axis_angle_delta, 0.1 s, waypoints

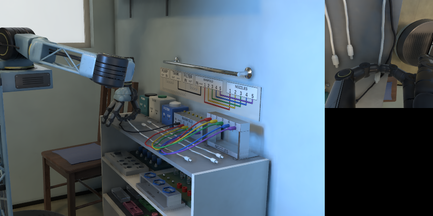R 549 -47 32, 0 0 -100, -100 3 0, 0, tips 0 -9 157, 30 111 168, 0 8 159, -30 110 167. Camera -270 -1702 491, 52 83 -21, 85 -53 0

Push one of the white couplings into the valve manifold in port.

position: 0.5 0.5 2.7; rotation: 0.06 0.82 0.56 0.4; thumb: 0.0 1.2 -0.7; index: 0.0 -0.6 0.3; middle: 0.0 -1.9 -1.2; ring: 0.0 -0.5 0.3
